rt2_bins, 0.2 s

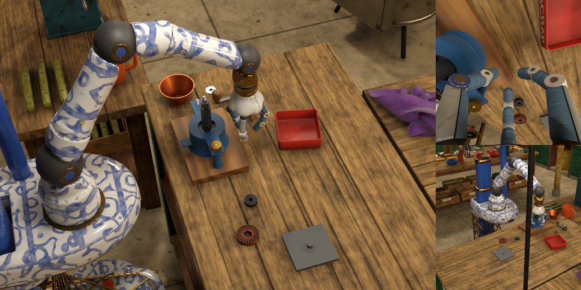R 544 65 910, 0 3 -100, 54 -84 -3, 35, tips 0 -25 146, 22 13 146, -22 13 146. Base. Camera 179 -1192 2295, 15 66 -74, 96 -27 -5

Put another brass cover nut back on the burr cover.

0 146 148 118 124 126 216 190 128 128 128 128 128 128 128 128 128 128 128 128
